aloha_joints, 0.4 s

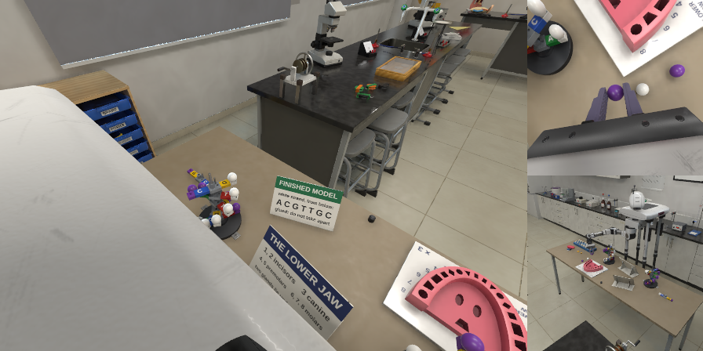R joints 105 80 -92 93 -69 85 -83, 567 -353 79, 18 48 -86, 94 -35 0, 28. Torso joints 684. Base. Head 44 43. Camera 230 57 661, 53 51 -68, 69 -72 0
[1.832, 1.404, -1.599, 1.623, -1.208, 1.477, -1.446, 0.26, 0.684, 0.000, 0.000, 0.000, 0.765, 0.750]

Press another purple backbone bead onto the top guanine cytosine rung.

[1.734, 1.429, -1.579, 1.792, -1.216, 1.385, -1.195, 0.23, 0.684, 0.000, 0.000, 0.000, 0.765, 0.750]
